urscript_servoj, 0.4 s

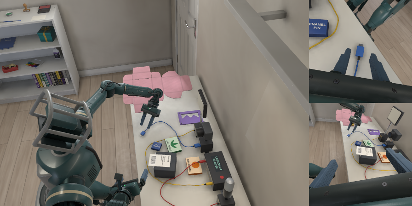R joints 33 44 11 142 -75 84 -25, 313 -138 301, 31 87 -39, 91 -14 40, 110. L joints 85 62 -102 68 -48 103 -127, 402 371 53, -48 -55 -68, -76 65 0, 43. Torso joints 257. Base. Camera 377 -829 1342, 6 73 -68, 99 -14 -7
servoj([0.5803, 0.7714, 0.1842, 2.4792, -1.3069, 1.4593, -0.4344]) # right
rq_move(0) # right
servoj([1.4900, 1.0827, -1.7831, 1.1822, -0.8377, 1.7968, -2.2090]) # left
rq_move(156) # left
set_torso([0.257])
set_base([0.000, 0.000, 0.0000])

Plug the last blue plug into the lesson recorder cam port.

servoj([1.4423, 1.0995, -1.7860, 1.2411, -0.8451, 1.7269, -2.2078]) # left
rq_move(172) # left
set_base([0.000, 0.000, -0.0002])
